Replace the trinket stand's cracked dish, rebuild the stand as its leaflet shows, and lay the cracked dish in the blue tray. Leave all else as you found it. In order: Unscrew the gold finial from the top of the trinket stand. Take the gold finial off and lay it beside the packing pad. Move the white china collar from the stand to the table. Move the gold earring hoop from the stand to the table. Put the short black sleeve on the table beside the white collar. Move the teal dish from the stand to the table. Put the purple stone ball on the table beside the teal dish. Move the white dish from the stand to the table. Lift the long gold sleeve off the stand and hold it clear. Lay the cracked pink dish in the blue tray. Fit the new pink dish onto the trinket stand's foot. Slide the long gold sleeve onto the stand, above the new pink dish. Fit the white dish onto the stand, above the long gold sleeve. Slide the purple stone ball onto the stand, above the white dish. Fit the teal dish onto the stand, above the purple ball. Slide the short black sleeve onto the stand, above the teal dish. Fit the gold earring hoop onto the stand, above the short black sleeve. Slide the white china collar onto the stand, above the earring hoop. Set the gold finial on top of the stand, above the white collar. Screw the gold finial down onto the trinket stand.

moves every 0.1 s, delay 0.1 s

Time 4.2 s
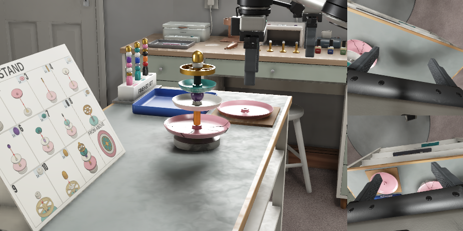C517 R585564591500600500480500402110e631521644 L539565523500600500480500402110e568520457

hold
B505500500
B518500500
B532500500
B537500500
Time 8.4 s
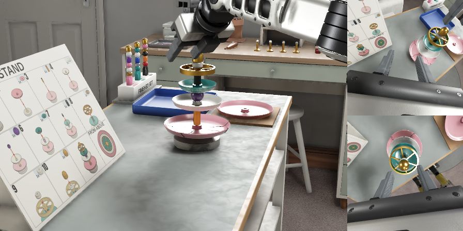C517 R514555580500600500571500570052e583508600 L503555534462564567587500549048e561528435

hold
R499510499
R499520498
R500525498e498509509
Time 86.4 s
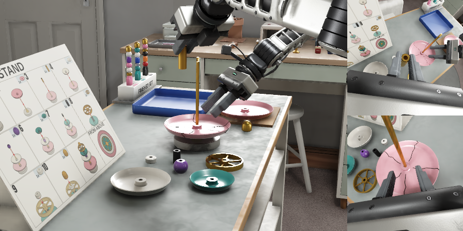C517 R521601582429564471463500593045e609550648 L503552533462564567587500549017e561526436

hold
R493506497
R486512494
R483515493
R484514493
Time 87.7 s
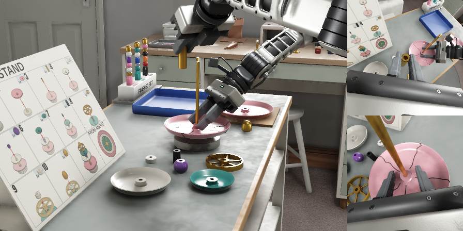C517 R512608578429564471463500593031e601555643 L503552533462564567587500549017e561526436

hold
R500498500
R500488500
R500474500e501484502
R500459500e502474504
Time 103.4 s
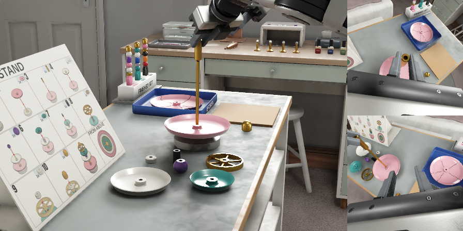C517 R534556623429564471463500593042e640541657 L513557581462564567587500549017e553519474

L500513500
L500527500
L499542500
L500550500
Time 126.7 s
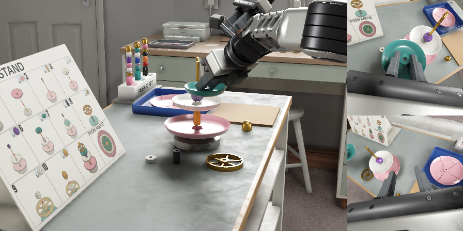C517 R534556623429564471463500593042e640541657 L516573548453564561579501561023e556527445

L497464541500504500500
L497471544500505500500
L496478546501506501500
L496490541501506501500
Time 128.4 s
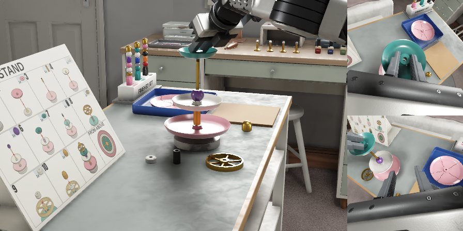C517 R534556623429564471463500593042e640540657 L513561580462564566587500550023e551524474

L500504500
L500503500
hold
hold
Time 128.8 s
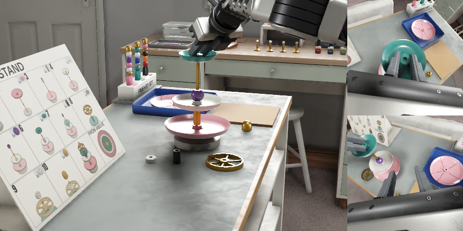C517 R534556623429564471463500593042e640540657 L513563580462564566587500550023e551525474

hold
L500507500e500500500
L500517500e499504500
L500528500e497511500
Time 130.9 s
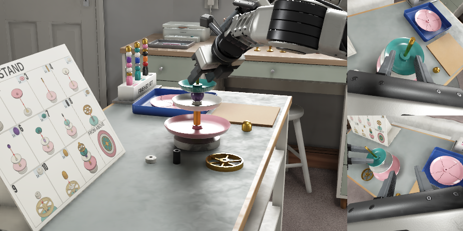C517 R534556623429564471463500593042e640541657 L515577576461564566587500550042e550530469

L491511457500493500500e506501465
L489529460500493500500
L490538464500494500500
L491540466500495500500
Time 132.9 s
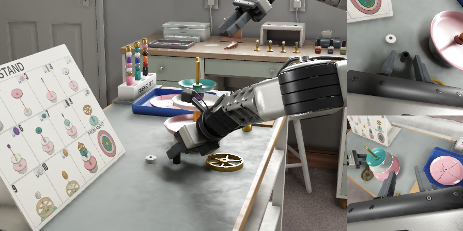C517 R534556623429564471463500593042e640541657 L501615546450564558576500565039e551552450

hold
hold
L500500500500499501469
hold
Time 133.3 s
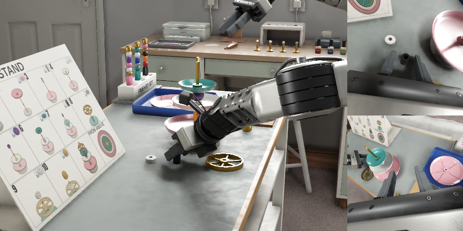C517 R534556622429564471463500593042e640540657 L500616547450564558576500565034e551553452

L500500500500500500500
hold
L500498500
L500487501
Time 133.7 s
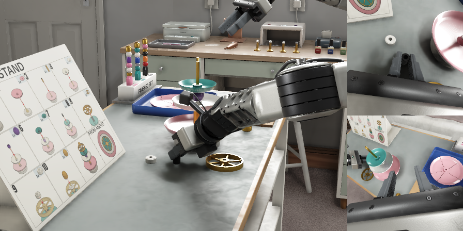C517 R534556623429564471463500593042e640540657 L500616547450564558575500566017e551553452

L501473502
Re500500500 L503460508500501500500e499469502
L506453515500502500500
L509450522499503500500
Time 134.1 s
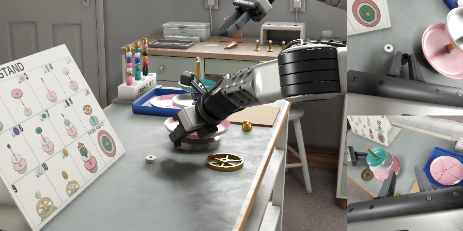C517 R534556622429564471463500593042e640541657 L501603549450564559576500565017e551546452

L511452526499504500500e500467516
L511452528500504500500e501469518
L511453528500504500500e502473518
L511453528500504500500e503475519
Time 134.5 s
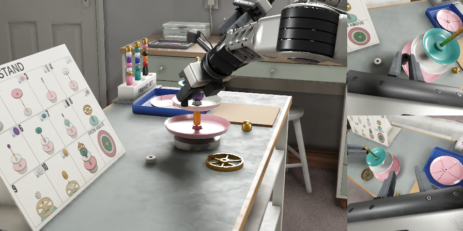C517 R534556623429564471463500593042e640541657 L505585559453564560579500561017e550532458

L511453529501504500500e504476520
L511453529501504500500
L511455528500505500500
L510466526500506500500
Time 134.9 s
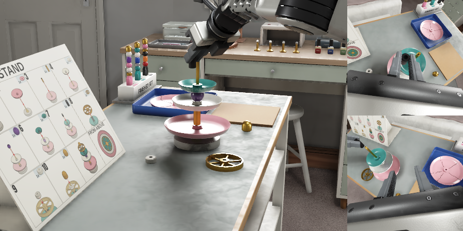C517 R534556623429564471463500593042e640541657 L510564571457564563582500557017e552522467

L509481522500507500500
L505499513
L502510504
L500509501
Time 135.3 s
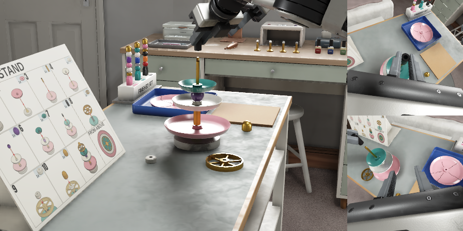C517 R534556623429564471463500593042e640541657 L513556580462564566587500550017e552520474

L500504500
hold
hold
L499503499
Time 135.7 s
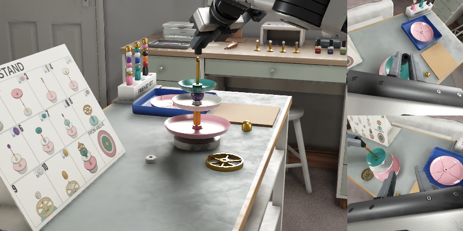C517 R534556623429564471463500593042e640541657 L513558580462564566587500550017e552520474

L499505499
L500506500
L500506500
L500506500
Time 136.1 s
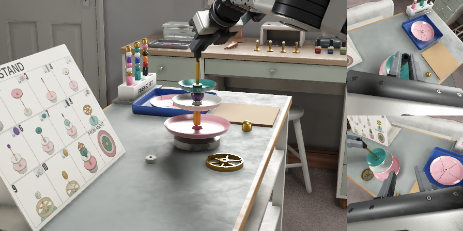C517 R534556622429564471463500593042e640541657 L513559580462564566587500550017e552521474

L500504500
L500502500
hold
hold
hold
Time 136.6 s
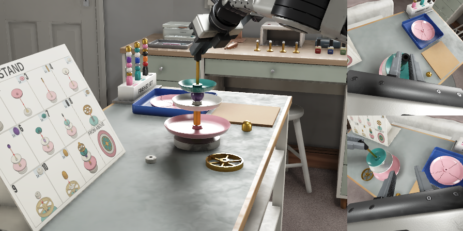C517 R534556623429564471463500593042e640541657 L513561580462564566587500550017e552522474

L500511500
L500523500
L500531500
L500531500e497511502
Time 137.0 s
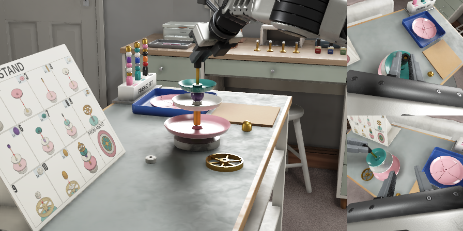C517 R534556623429564471463500593042e640541657 L513568580462564566587500550017e551524474

L500524500e498508502
L500514500e498506502
L500507500e499503500
hold
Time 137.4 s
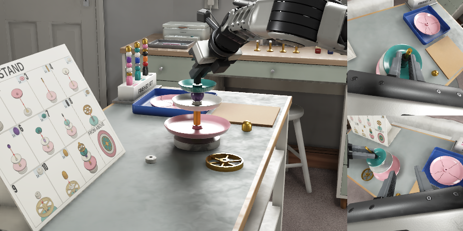C517 R534555622429564471463500593042e640541657 L513576580462564566587500550017e550528474

hold
hold
L500500500500500500519
hold
hold
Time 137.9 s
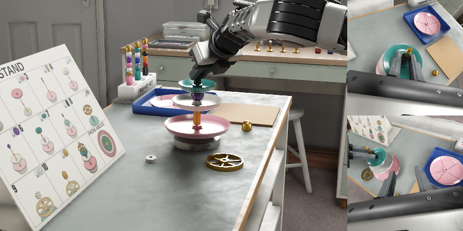C517 R534556622429564471463500593042e640541657 L513577580462564567587500550031e550528474

hold
L502495496
L506486488
L512489477500500500540
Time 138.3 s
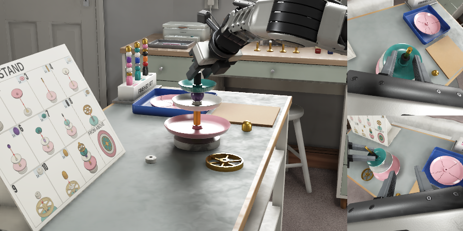C517 R534556623429564471463500593042e640541657 L513576580462564567587500550036e550528474

L516503466500500500540
L518520460500501500540
L517530460500501499540e504513463
L517535462500500499534e505518464
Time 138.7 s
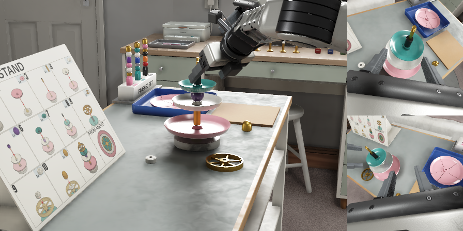C517 R534556623429564471463500593042e640541657 L519575569462564567587500550076e551527460

L516537462e506524466
L516538461e509526464
L516537461e512526466
L515536465
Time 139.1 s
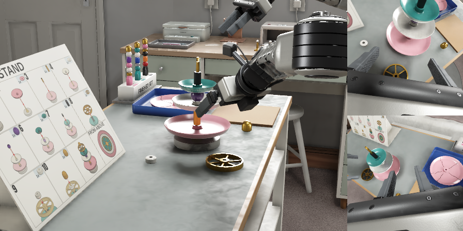C517 R534556622429564471463500593042e640541657 L527592550462564567587500549110e554537444

L513536470
L508533480
L503525493
L499515501
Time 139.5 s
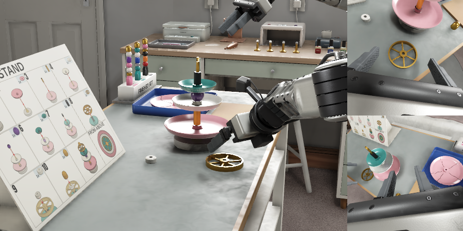C517 R534556622429564471463500593042e640541657 L532608537462564567587500549110e560548432

L499506502
hold
hold
L496506506
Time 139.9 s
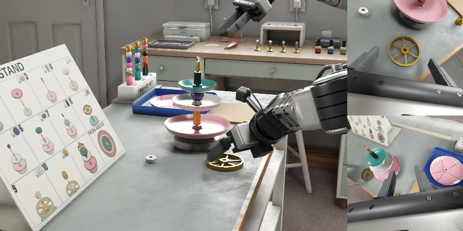C517 R534556623429564471463500593042e640541657 L532611537462564567587500549110e560551433

L493512513e491506515
L491515516
L492514515
L494511510
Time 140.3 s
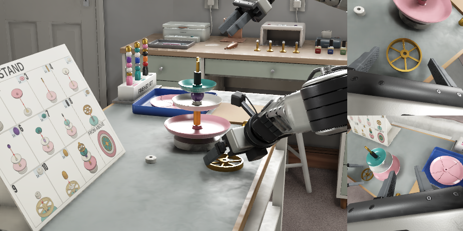C517 R534556623429564471463500593042e640541657 L530616541463564567587500549110e557554438

L496507506
hold
hold
L500500500500500500466
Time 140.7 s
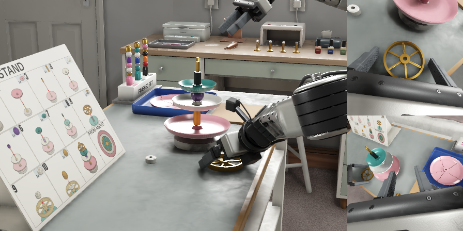C517 R534556623429564471463500593042e640541657 L528619545462564567587500549110e555557441

L500500500
hold
hold
L500498500
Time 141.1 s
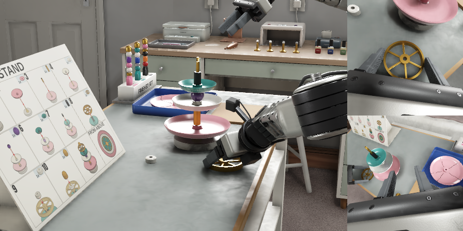C517 R534556622429564471463500593042e640541657 L528619545462564567587500549087e555557441

L500488500
L500475501
L500462506e496468503
L500453512
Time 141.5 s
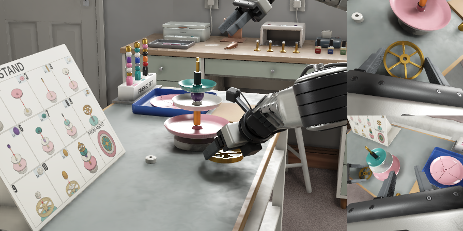C517 R534556622429564471463500593042e640541657 L528612545462564567587500549087e555553441

L500450517
L500451521e496465518
L499452523e498463519
L499452524e500465520
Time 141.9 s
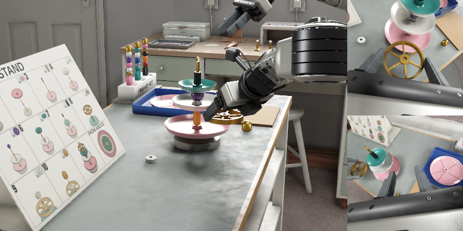C517 R534555622429564471463500593042e640540657 L528590553463564567587500549087e553537446

L499452524e502468520
L499452524e503470520
L496453525
L491456527
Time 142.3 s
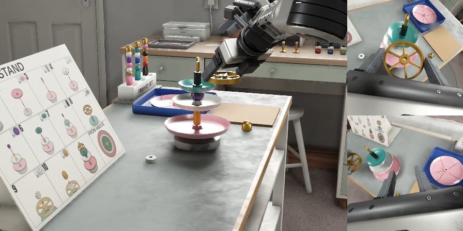C517 R534556622429564471463500593042e640541657 L527570563462564567587500549087e554523455

L482465530
L474475531
L472489527
L475501520
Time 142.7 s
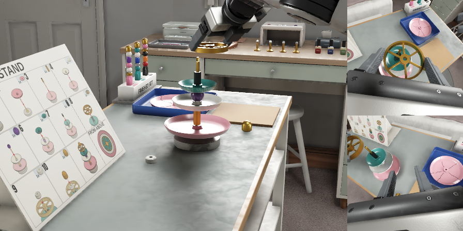C517 R534556623429564471463500593042e640541657 L519556576463565567587500549087e554518467

L485510511
L494513504
L499509500
hold
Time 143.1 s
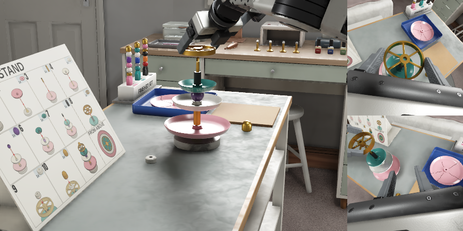C517 R534556622429564471463500593042e640541657 L513560580462564567587500549087e552521474

hold
hold
L500503500
L500506500
L500507500
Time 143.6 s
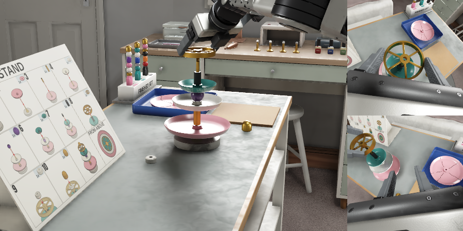C517 R534556623429564471463500593042e640541657 L513561580462564567587500549087e552522474

L500506500
L500505500
L500504500e501497501
Le501497501
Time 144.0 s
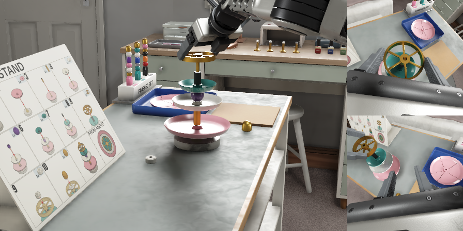C517 R534556623429564471463500593042e640541657 L513564580462564567587500549087e551523474

hold
L500500500
L500500500
L500502500
L500510500
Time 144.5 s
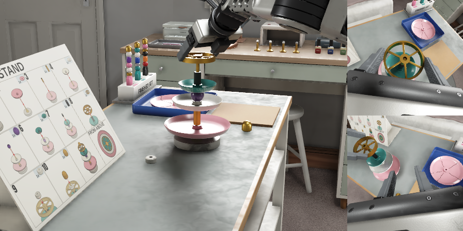C517 R534556623429564471463500593042e640541657 L513564580462564567587500549087e552522474

L500518500
L500518500
L501512500
L501506500
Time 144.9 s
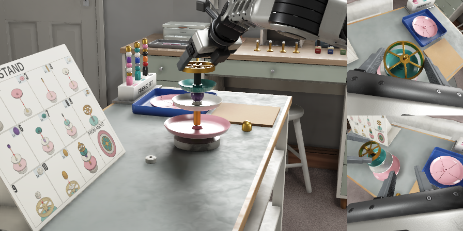C517 R534556623429564471463500593042e640541657 L513570580462564567587500549087e551525474

hold
hold
hold
L500500500500500500519
hold
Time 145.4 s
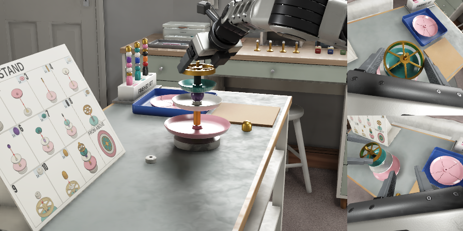C517 R534556622429564471463500593042e640541657 L513571580462564567587500549087e551525474

hold
hold
L502495496
L506487489
L502482477500498500460
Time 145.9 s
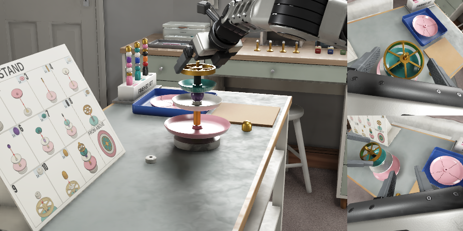C517 R534556623429564471463500593042e640541657 L514571580462564567587500549106e551525474

L491485464500495500460
L480494457500492500460e506495468
L472506456500490500478e505500471
L471519460500490500500
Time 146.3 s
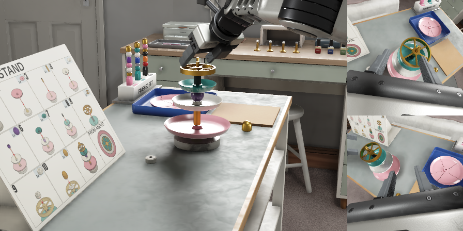C517 R534556622429564471463500593042e640541657 L510565566458564564583500555066e553522462

L475532466500491500500
L480542473499493500500
L484546479499494500500
L486549481500495500500e496525494
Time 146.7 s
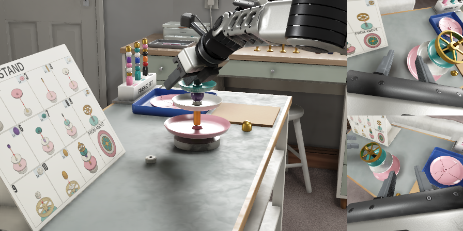C517 R534556622429564471463500593042e640541657 L501575552450564559576500565048e553528453

L487550482500495500500e496529496
L488548485500495500500e496530499
L489546489500496500500e497529501
L491538494500497500500
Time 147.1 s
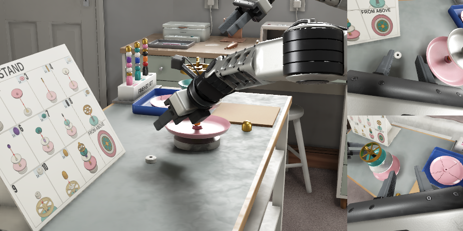C517 R534556622429564471463500593042e640541657 L494599543446564554570500571048e551540451

L494526499
L496514502
hold
hold
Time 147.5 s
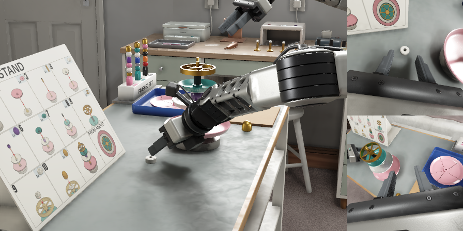C517 R534556622429564471463500593042e640541657 L491611542444564552568500573048e550548453

hold
hold
R502504497505496500508 L495506505
R504508494511490500500 L490512510
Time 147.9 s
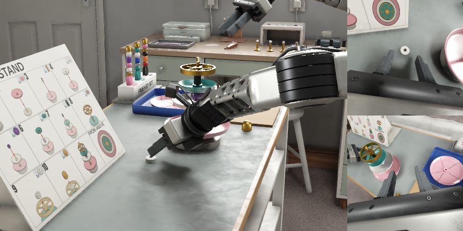C517 R534556622429565471462499593046e640541657 L491611543444564552568500573048e550549453

R505511493519483500500 L488516513
R506512492526477500500e492493499 L487514512
R507514489528473500500 L491511508
R509517487528471499500 L494506505500500501466
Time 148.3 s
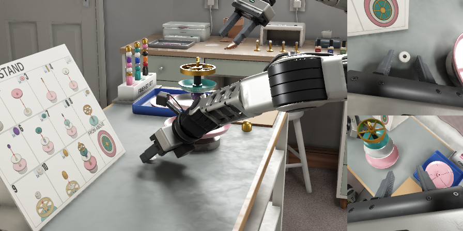C517 R536560619437573474438473574050e637540657 L485617548444564552568500573048e549552461

R511520485528469498500
R510519486527467498500 L500498501500500500500
R510519487525466497500 L500488500
R510521488523466497500 L501477500e499479498
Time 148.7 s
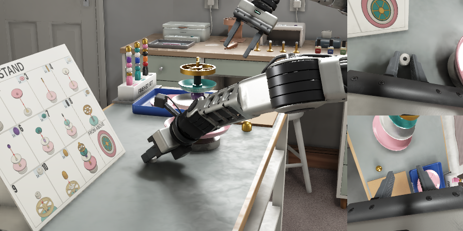C517 R541569613450584480414454522050e632538656 L485618549444564552568500573025e548553463

R509522488522465496500e485495496 L506464502500501500500e500471495
R509521489521464495500e483493495 L511455505500503500500
R508521490519463495500 L517453507500504500500
R507523492517463495500 L522454509500505500500
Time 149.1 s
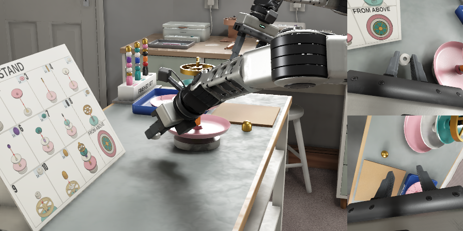C517 R544577609463592485414460468050e626536654 L487604550445564554570500572025e549542461

R507524494516462494500 L524455511500505500500
R507524494515461493500 L523455512500505499500e507471496
R505524496513461492500 L523456515500505499500e507471501
R504524498511461492500 L523458520500506500500e506475506
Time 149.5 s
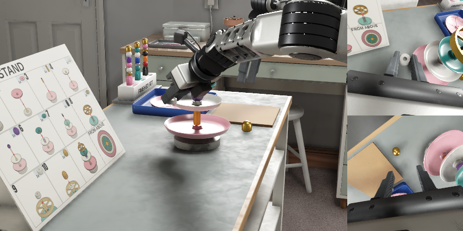C517 R548588605481598492451484415050e618537652 L498582555450564558575500566025e551530458

R504525499509461491500 L522460525500507500500e504480511
R504525499507463491500 L521463530500508500500e503483516
R503522500505471493500 L519467535500508500500
R502520501503480495500 L517471538500508500500
